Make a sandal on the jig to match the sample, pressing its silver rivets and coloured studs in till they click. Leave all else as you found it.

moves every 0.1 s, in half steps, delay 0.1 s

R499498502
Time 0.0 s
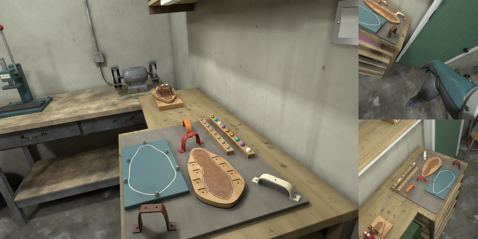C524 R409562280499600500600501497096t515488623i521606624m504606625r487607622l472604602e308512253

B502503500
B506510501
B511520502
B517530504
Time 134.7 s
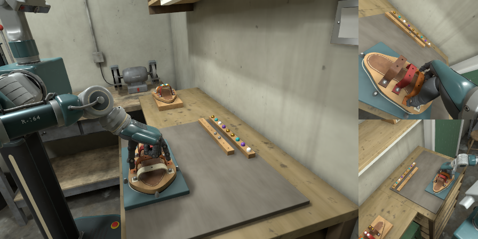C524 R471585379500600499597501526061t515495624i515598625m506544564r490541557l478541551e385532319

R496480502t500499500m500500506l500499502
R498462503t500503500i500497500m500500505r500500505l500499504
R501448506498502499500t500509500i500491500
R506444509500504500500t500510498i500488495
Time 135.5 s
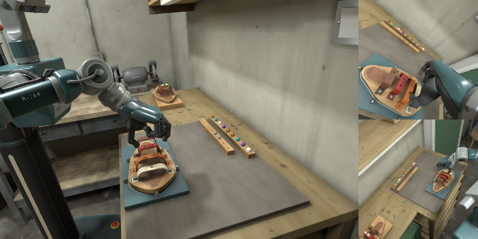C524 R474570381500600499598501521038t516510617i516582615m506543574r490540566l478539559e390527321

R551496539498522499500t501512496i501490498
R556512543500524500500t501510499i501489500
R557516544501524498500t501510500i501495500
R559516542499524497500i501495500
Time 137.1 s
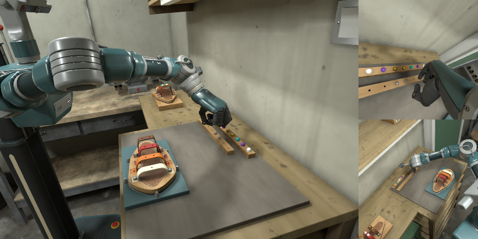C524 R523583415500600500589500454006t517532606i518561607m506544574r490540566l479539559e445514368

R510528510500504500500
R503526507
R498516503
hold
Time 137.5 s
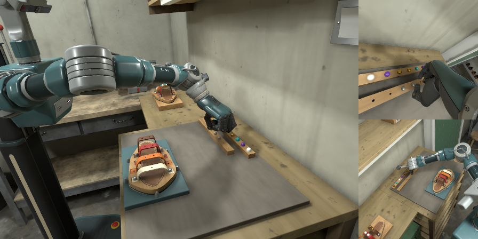C524 R526590417499600500587500450006t517532606i518562608m506544574r490540566l479539560e448518372

hold
R497506501
R499514502
R499518502
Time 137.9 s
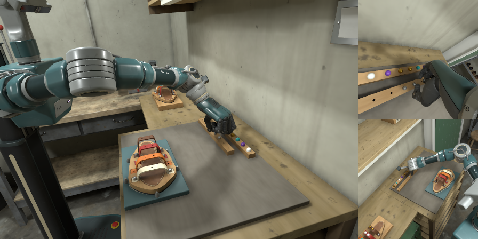C524 R526592417500600500587500450006t517532606i518562608m506544574r490540566l479539560e448518372

R499518502
R497516501
R497510501
hold
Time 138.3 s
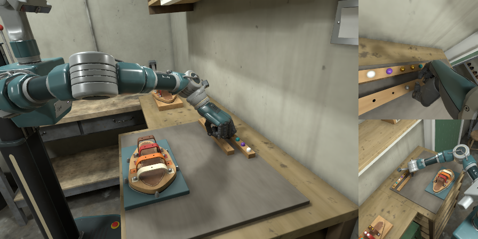C524 R526595417500600500587500450006t517532606i518562608m506544574r490540566l479539560e449521373

hold
hold
R498500503t500505500i500495500
hold
Ri500495500
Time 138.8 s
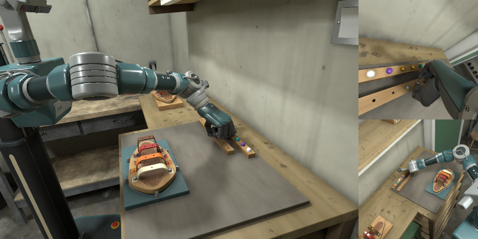C524 R526596417500600500587500450004t517533606i518561608m506544574r490540566l479539560e449521373

Rt501498500i501495500
Ri501495500
Ri500499499
R496496502t500503498i500499498m500500499r500500499l500500499e499494502
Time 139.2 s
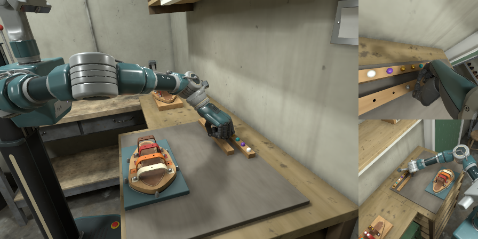C524 R526596417500600500587500450001t518533606i519555609m506544574r490540566l479539560e449521373

R496494502t500505498i500498498m500500497r500500497l501500497
R498490503t500502499i500499499
R499486502i501497499m500500497r500500497l501500497
R499482502m500500497r500500497
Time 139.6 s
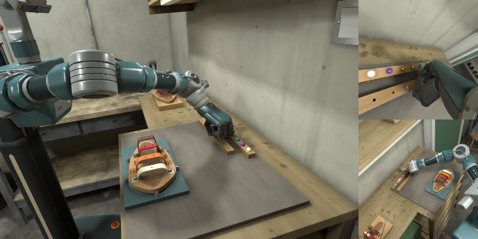C524 R526595417500600500587500450001t518534606i519556608m506544572r490540564l479539557e449520373

R497478501m500500497r500501498l500501498
R496470502
R493460500t500502499m500500498r500501499
R476450489501504498500r500501499
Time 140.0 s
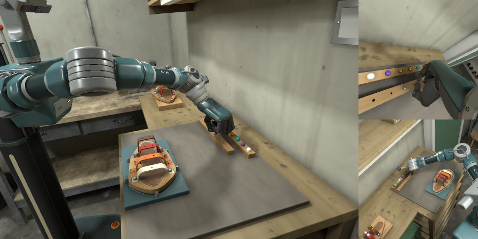C524 R526590417500600500587500450001t518534606i519556608m506544569r490541561l479540555e448518372

R455446474502512497500l500500499e473462465
R430458460503522495500i500497498r499500499
R413472451503528495500m500500499r499500499l500501499
R407482444503530495500t500503499i500496498r500501498l500501499
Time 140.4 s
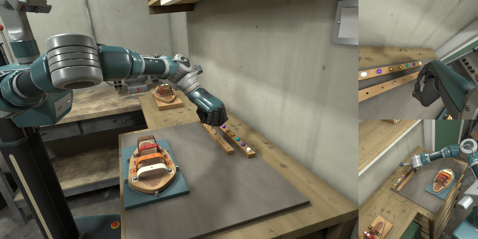C524 R517580412502600501582499443000t518534606i519556608m506544567r490541560l479540554e442511364

R407484444503532495500t500504498i501495497m500501498r500501498l500501498e452488439
R406484446505532496500m500501498r500501498e448490441
R404484445505530496500m500501497r500501498e444496440
R404484445503532495500t500506497i501494497r500501498l500501499e443502442
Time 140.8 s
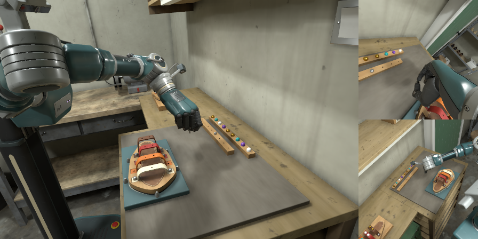C524 R498576400508600504567498426001t518534606i519555608m506545565r490542558l478541552e431508350

R404484445503532495500e442506446
R404486445505532496500e436510445
R406488446505532496500
R408500447503530495500
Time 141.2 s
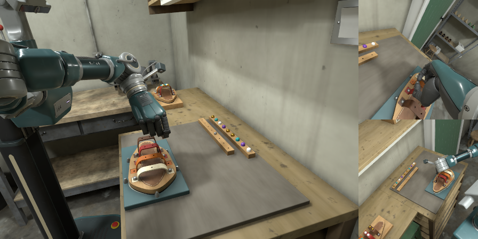C524 R478572387513599505548498412001t518534606i519555608m506545563r490543556l478542551e418509338

R414518452503528495500
R435544464502524497500
R458564476501516498500
R480562491500508500500e496522492
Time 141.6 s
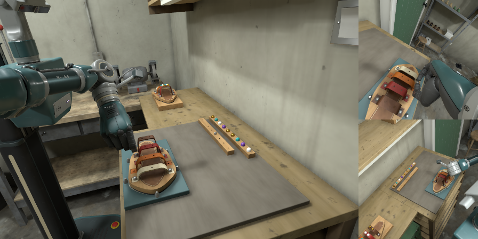C524 R460576377519598505528499404001t518534606i519555608m506545563r490543556l478542551e406516328

R491546499
R496522502
R499506502
hold
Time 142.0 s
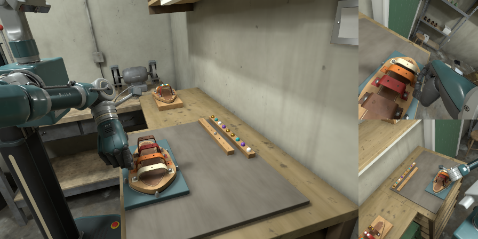C524 R458586375519598504525499403001t518534606i519555608m506545563r490543556l478542551e406520328

hold
hold
R500502500
R501504498
R500506500
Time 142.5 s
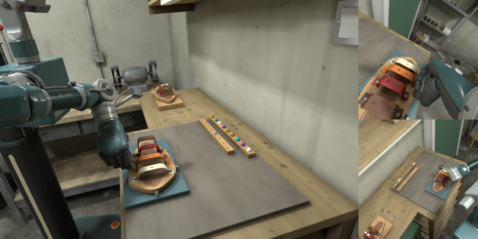C524 R458587375519598504525499403001t518534606i519555608m506545563r490543556l478542551e406520327

R499506502
R499508502
R499508502
R498506503
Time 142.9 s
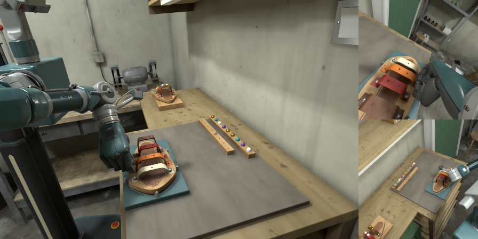C524 R458588375519598504525499403001t518534606i519555608m506545563r490543556l478542551e407521327

R498506503
hold
hold
hold
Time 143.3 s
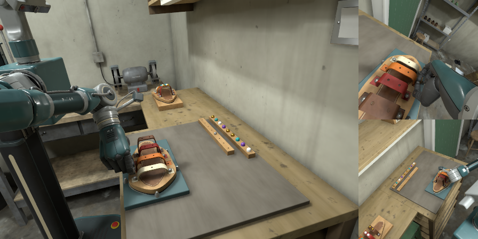C524 R458590375519598504525499403001t518534606i519555608m506545563r490543556l478542551e407521328

R502502501498500511500t501513493i502487492m500500501r500499501l501499501
R503504502495502521500t503522486i505479484m500499502
R503504502493502524500t504528480i506475478m500500501
R503506502494500523500t504529479r500500499
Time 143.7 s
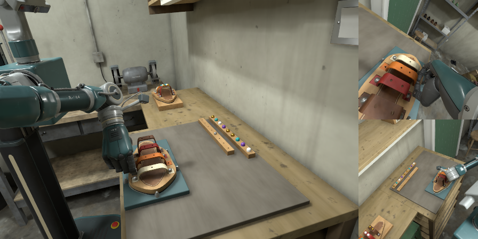C524 R458590375509600502524500403001t518534607i520555608m506544565r490542557l478541552e410520329

R501510503495500514500t504530478i506474477m500500499r500501499l500500499
R499518502m500500499e508498503
R499526502l500501499e506504502
R500532500e504508498
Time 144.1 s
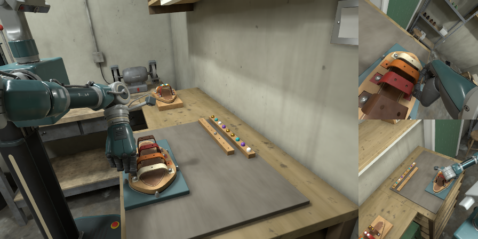C524 R458591375501600499525499403000t518535607i519556608m506545564r490543557l478541551e414518332

R498532499501500503500
hold
hold
R499514497t502515492i503484492
R499500497t500500501i500499500
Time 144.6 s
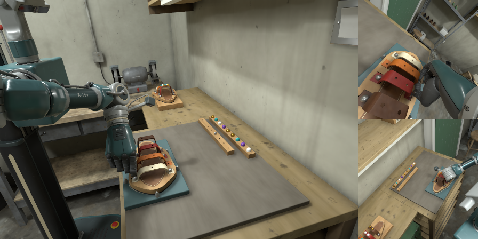C524 R458591375502600499525498403000t518536605i519557607m506545563r490543556l478542551e414518332

R500496500t500499500i500501500
R499490502t500499499i500503499
R499476502t500498499i500504500
R498456503500498500500t501498499i500503500
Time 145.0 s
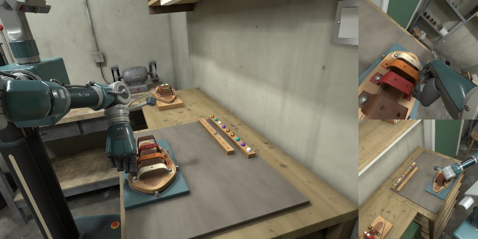C524 R458591375500600499525499403002t517534606i519558607m506545563r490543556l478542551e414518332

R498432503500492500500
R498414503500486500500t500499500i499502500m500499505r500498503l501498502e468474490
R500418507500476500500t499500501i499502501m500500506r500499503l500499503e466476489
R507434512500466500500m500500506r500498507l501498505e471486493
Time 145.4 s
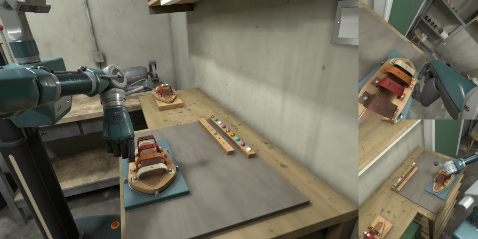C524 R459577375500600499530499405006t518532605i518561607m506544565r490542557l478542551e409514331

R516446516500462500500m500500506l500499503
R524454521500462500500m500500502r500500503l501498503
R531464529500462500500m500500502r500500502l501499503
R538476533498462499500m500500502r500500502
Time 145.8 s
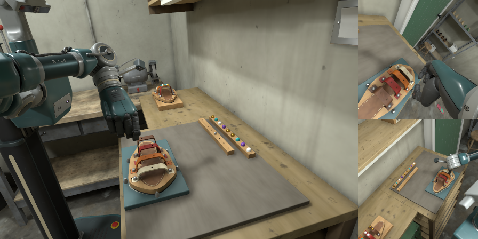C524 R462564378500600500555500416006t517532606i518562608m507544572r490541564l479539556e405511329

R541488535498462499500l500500502
R542498538500462500500
R543504536501462498500e512496508
R543508536501462498500
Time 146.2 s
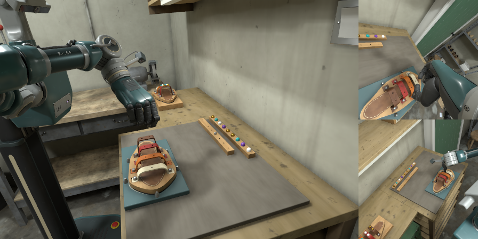C524 R472561385500600499576500435006t517532606i518562608m507544574r490541566l479539559e408509332

R541512535500462500500
R541514535500462500500
R541514535501462498500
R541512535501462498500
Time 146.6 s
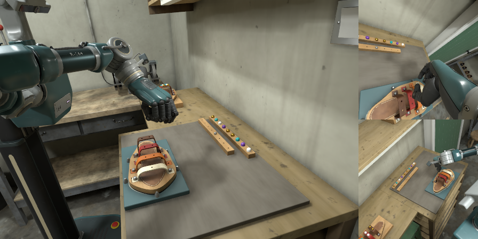C524 R481564393499600499592500460006t517532606i518562608m507544574r490541566l479539559e412509334

R541512535501462498500
R541512535501462498500
R541514535500462500500e522502515
R543514536498462499500
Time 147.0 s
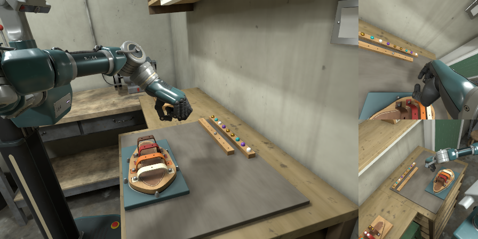C524 R491567400500600500599500488006t517532606i518562608m507544574r490541566l479539559e417511336

R543512536499462497500
R541512535501462498500
R540512534501462498500
R540514537500462500500
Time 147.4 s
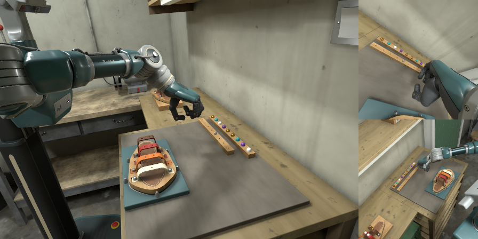C524 R501570408500600499598500518006t517532606i518562608m507544574r490541566l479539559e423512341

R541514535500462500500
R541512535500462500500
R541512535501462498500e536516532
R540514537501462498500
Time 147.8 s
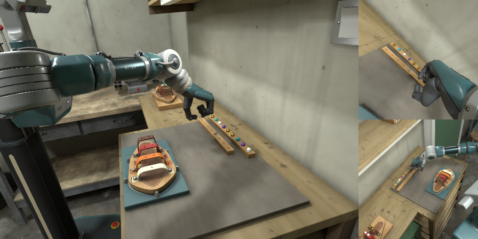C524 R510573415499600500589501545006t517532606i518562608m507544574r490541566l479539559e431515346

R539518536499462497500
R538526533498464499500
R536544532500468500500
R531558529500474500500
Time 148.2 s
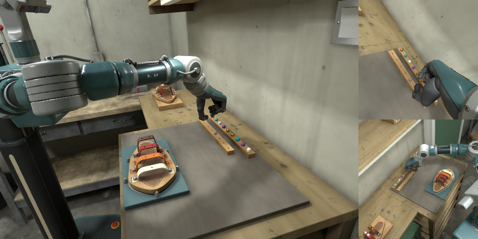C524 R520578422500600500573500568006t517532606i518562608m507544574r490541566l479539559e439521355

R518558517498484499500
R506544506
R499522502501500498500
hold
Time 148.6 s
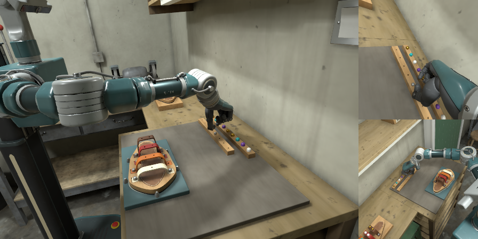C524 R524590426499600500564501577006t517532606i518562608m507544574r490541566l479539559e444530360

hold
R496506502e504496505
R496512502e504498505
R497516505e504508505
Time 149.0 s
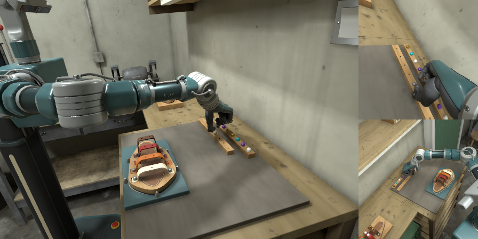C524 R524591426500600500564500577006t517532606i518562608m507544574r490541566l479539559e444530360

R497518505e502516501
R496516502e502514501
R497510501
hold
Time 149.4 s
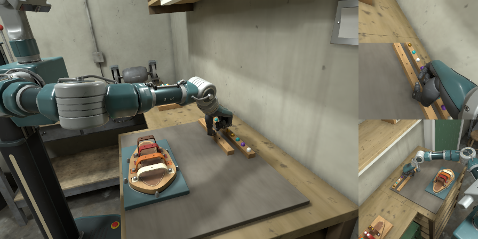C524 R524595427500600500564500577006t517532606i518562608m507544574r490541566l479539559e444532360

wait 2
Rt500503500i500497500
Rt500505500i500495500
Ri500495500
Rt500501500i501495500
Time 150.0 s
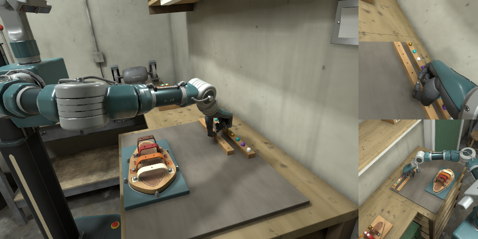C524 R524596427500600500564500577003t517534606i518560608m507544574r490541566l479539559e444532361

Rt500497500i501495500
Rt500498500i500499500
R498498503t501502498i500499498
R498494503t501504498i501498498m500500497r500500497l500501498
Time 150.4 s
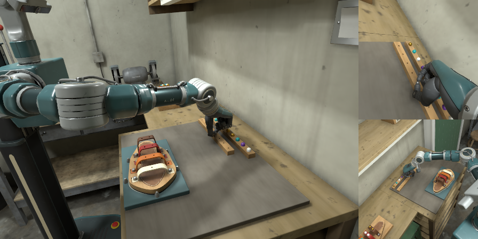C524 R524595427500600500564500577002t517533607i519555608m507544574r490541566l479539559e444532361

R499490502t500502499i500498499l501500497
R496486502t500503499i500496499m500500497r500500497l501500497
R496482502m500500497r500500497l500500498
R497478501i501496498m500500497l500501498
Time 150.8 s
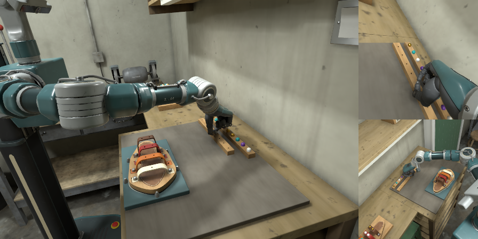C524 R524594427500600500564500577001t518534606i519556608m507544571r490541563l479539556e444531360

R497470501t500504498m500500497r500501497
R496460499500498500500m500500497l500501498
R483448489499486502500
R472442477499474504500m500500498r499501498l500501499
